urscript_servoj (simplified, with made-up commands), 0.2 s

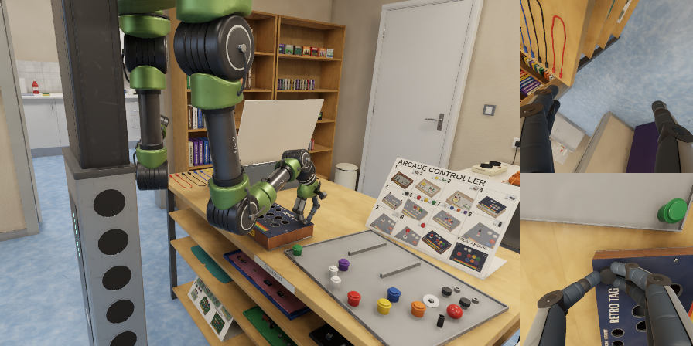R joints -23 5 102 -14 -69 -159, 527 -57 873, 0 0 -100, -100 -5 0, 13, tips 0 -16 143, 12 14 145, -12 15 145. L joints 69 -9 126 -30 -114 -46, 166 595 941, 16 53 -83, -85 -36 -39, 126, tips 0 75 145, 12 -74 147, -12 -74 147. Torso joints 665. Base. Camera -236 -837 1366, 55 78 -29, 82 -57 4
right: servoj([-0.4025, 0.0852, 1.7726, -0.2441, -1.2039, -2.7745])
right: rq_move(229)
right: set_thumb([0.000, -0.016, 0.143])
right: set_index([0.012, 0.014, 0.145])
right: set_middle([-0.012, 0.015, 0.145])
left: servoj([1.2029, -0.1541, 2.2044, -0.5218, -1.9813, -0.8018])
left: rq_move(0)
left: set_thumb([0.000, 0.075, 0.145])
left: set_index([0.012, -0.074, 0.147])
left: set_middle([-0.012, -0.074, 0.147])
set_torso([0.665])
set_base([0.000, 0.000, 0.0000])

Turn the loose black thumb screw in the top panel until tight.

right: servoj([-0.4734, 0.1483, 1.6960, -0.5701, -1.4381, -2.1989])
right: rq_move(255)
right: set_thumb([0.000, 0.000, 0.136])
right: set_index([0.012, 0.001, 0.140])
right: set_middle([-0.012, 0.000, 0.140])
left: servoj([1.2039, -0.1542, 2.2046, -0.5213, -1.9807, -0.8024])
set_base([0.000, 0.000, 0.0002])
